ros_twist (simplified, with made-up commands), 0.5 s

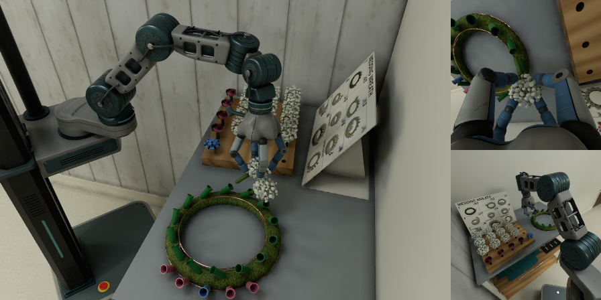R 410 -541 133, -12 -18 -98, 91 -41 -4, 50, tips 0 -34 156, 32 0 157, 0 35 157, -33 0 156. Base. Camera -19 -1117 796, 38 66 -65, 86 -51 -2

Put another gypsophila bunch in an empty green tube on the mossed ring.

twist: {linear: {x: -0.003, y: 0.001, z: -0.004}, angular: {x: 0.00, y: 0.02, z: -0.01}}
gripper: {position: 0.036}
thumb: {thumb_x: 0.000, thumb_y: 0.000, thumb_z: 0.000}
index: {index_x: 0.000, index_y: 0.000, index_z: 0.000}
middle: {middle_x: 0.000, middle_y: 0.000, middle_z: 0.000}
ring: {ring_x: 0.000, ring_y: 0.000, ring_z: 0.000}
cmd_vel: {linear: {x: 0.000, y: 0.000}, angular: {z: 0.000}}
